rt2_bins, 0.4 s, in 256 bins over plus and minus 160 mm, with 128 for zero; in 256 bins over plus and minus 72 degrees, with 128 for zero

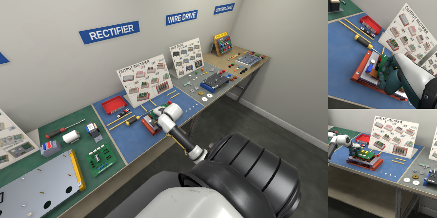R 425 -313 82, 8 -2 -100, 99 -7 8, 1, tips 17 34 107, 19 56 107, 7 44 67, -10 41 59, -21 40 54. Base. Head -39 48. Camera 50 -54 698, 52 -42 -74, -63 -77 0

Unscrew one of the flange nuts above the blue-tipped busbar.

0 130 130 128 129 128 195 255 128 128 128 128 128 128 128 128 126 128 128 128 128 129 127 128 128 128 128 128
